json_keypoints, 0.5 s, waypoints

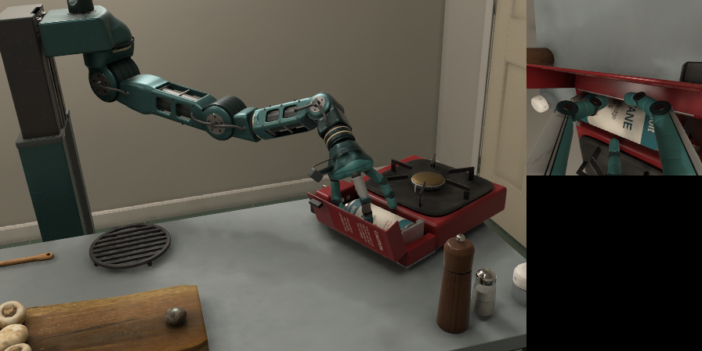R 559 -548 943, 18 -38 -91, 12 93 -36, 67, tips 0 -20 153, 23 13 156, -69 40 152. Camera 163 -1540 1547, 17 89 -43, 97 -22 -7
{"arm": {"points": [537.5, -502.7, 1051.8, 553.8, -588.2, 958.5, 564.1, -507.7, 927.1], "thumb": [0.0, -19.5, 152.6], "index": [22.6, 13.1, 155.7], "middle": [-69.1, 39.9, 151.8]}}

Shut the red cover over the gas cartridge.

{"arm": {"points": [497.2, -510.9, 1124.9, 528.6, -589.6, 1031.2, 531.8, -515.8, 1003.5], "index": [15.7, 9.1, 152.7], "middle": [-66.5, 37.7, 153.2]}}
